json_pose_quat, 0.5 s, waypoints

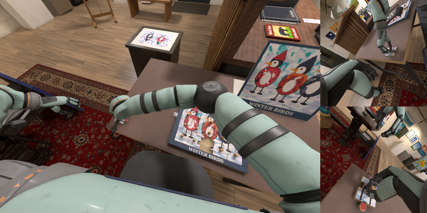R 330 267 23, 0 0 -100, 42 91 0, 4, tips 13 30 104, 20 44 105, 6 48 105. L 292 446 112, 0 0 -100, -77 64 0, 27, tips 13 -20 104, 20 -59 105, 5 -59 106. Camera 142 -3 529, 48 12 -87, 18 -98 -4
{"right": {"position": [0.330, 0.267, 0.023], "rotation": [0.000, -0.216, -0.976, -0.001], "gripper": 0.004, "thumb": [0.013, 0.030, 0.104], "index": [0.020, 0.044, 0.105], "middle": [0.006, 0.048, 0.105]}, "left": {"position": [0.292, 0.446, 0.112], "rotation": [0.000, -0.422, 0.906, 0.001], "gripper": 0.027, "thumb": [0.013, -0.020, 0.104], "index": [0.020, -0.059, 0.105], "middle": [0.005, -0.059, 0.106]}}

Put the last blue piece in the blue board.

{"right": {"position": [0.330, 0.266, 0.039], "gripper": 0.000, "thumb": [0.014, 0.037, 0.101], "index": [0.019, 0.041, 0.104], "middle": [0.005, 0.045, 0.103]}}
